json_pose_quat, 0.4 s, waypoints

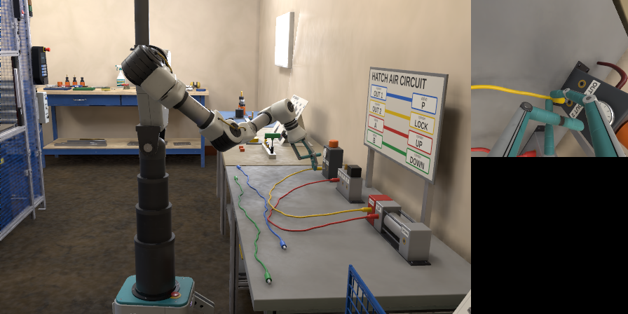R 650 234 53, 48 6 -88, 87 11 48, 34, tips 0 53 154, 7 3 200, -8 4 200. Base. Camera 402 -1666 545, -5 97 -23, 100 5 1
{"arm": {"position": [0.650, 0.234, 0.053], "rotation": [0.165, 0.642, 0.725, 0.186], "gripper": 0.034, "thumb": [0.000, 0.053, 0.154], "index": [0.007, 0.003, 0.200], "middle": [-0.008, 0.004, 0.200]}, "base": [0.000, 0.000, 0.000]}

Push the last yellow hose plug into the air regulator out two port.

{"arm": {"position": [0.658, 0.235, 0.054], "rotation": [0.162, 0.643, 0.726, 0.184], "gripper": 0.048, "thumb": [0.000, 0.053, 0.155], "index": [-0.020, 0.000, 0.189], "middle": [0.019, -0.001, 0.189]}}
